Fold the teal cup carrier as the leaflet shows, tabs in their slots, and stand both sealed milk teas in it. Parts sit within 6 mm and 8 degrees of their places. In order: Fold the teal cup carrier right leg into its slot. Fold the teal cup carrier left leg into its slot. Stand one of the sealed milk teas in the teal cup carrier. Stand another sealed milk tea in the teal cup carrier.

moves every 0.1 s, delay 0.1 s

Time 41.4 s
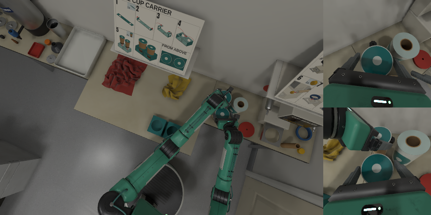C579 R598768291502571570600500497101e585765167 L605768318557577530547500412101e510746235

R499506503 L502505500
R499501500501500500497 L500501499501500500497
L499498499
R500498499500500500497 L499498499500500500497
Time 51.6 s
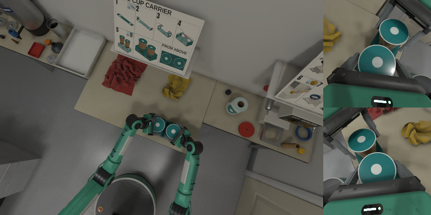C579 R516772264448570548568500574108e523754149 L497771271564576497495501400107e416758196

R501494498 L498494499
R506486493 L492486499
R512477487 L484476500
R519468482 L475466501
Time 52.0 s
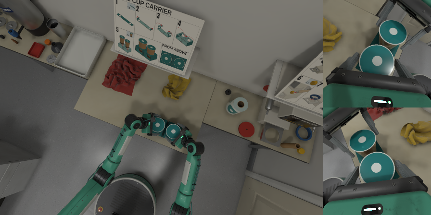C579 R518768263448570548568500574108e524754149 L495768271564576497495500400107e416758196

R524463478 L469460502
R528462476 L465460503
R530464476 L464462504
R526470479 L468468504
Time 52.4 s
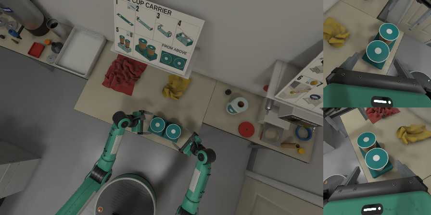C579 R529754253448570548568500574108e532751145 L482752273564576498495501400107e412756200

R520478484 L475476503
R510488491 L487486501
R503495496 L495495500
hold
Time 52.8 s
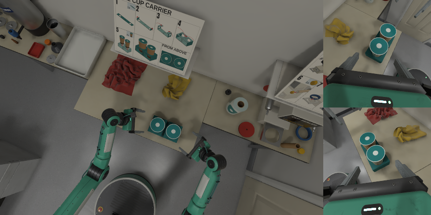C579 R536746248448570548568500574108e538748142 L474743274564576497495501400107e408754204

hold
hold
hold
hold
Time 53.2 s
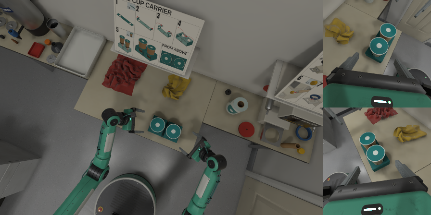C579 R537746248448570548568500574108e538748142 L473743274564576497495500400107e408754204

hold
hold
hold
hold
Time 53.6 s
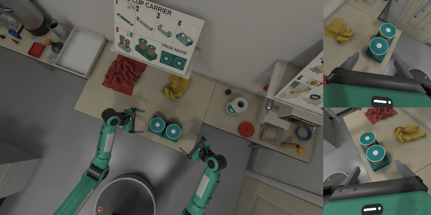C579 R537746248448570548568500574108e538748142 L474744274564576497495500400107e408754204

done
